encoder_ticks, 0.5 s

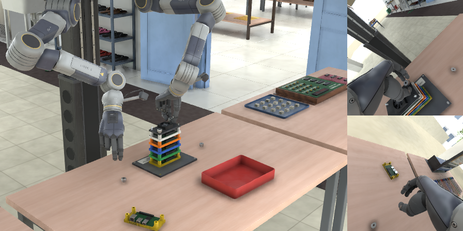R joints 55 75 -126 106 26 -77 120, 436 -273 946, 0 0 -100, 74 -68 0, 22, tips 15 28 124, 24 65 126, 7 66 126, -10 41 65, -22 39 59. L joints 2 87 -129 69 -48 79 40, 363 49 961, 0 0 -100, 98 -19 0, 22, tips 15 -28 124, 23 -65 126, 6 -66 125, -10 -40 66, -21 -39 60. Torso joints 734. Base. Camera 1619 -1250 1686, -64 67 -37, 72 69 1
2669,2897,616,3259,2339,1172,3411,22,15,28,124,24,65,126,7,66,126,-10,41,65,-22,39,59,2068,3042,583,2832,1503,2946,2506,22,15,-28,124,23,-65,126,6,-66,125,-10,-40,66,-21,-39,60,734,0,0,2048

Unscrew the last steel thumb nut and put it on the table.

2669,2897,615,3259,2339,1173,3411,22,15,29,124,24,65,126,7,66,126,-10,41,65,-22,39,59,2077,3041,585,2834,1513,2938,2526,9,15,-33,124,23,-57,125,6,-58,125,-10,-40,66,-21,-39,59,734,0,0,2048
